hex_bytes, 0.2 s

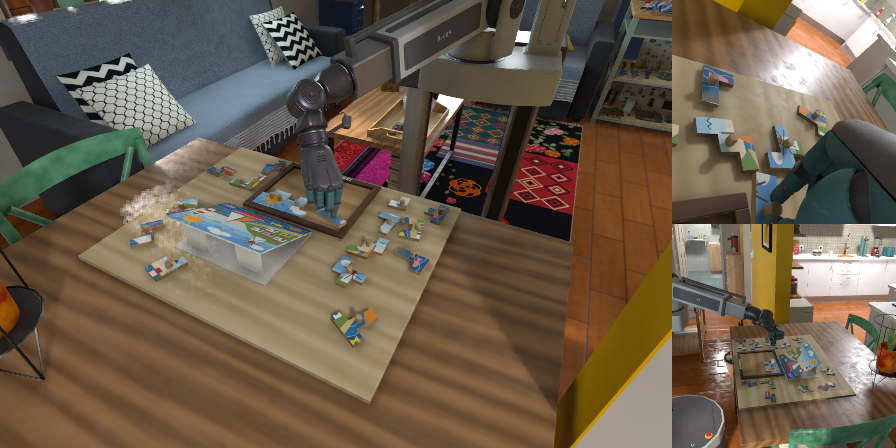R -14 511 688, -1 100 -1, 33 -1 -94, 0, tips 15 39 122, 19 62 122, 6 37 87, -9 31 78, -19 32 70. Base. Camera 596, 0 63 78, 100 0 0

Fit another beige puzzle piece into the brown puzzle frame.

7A569C80E7F98095EDFFF800800800800800800800800800800800800800800800800800800
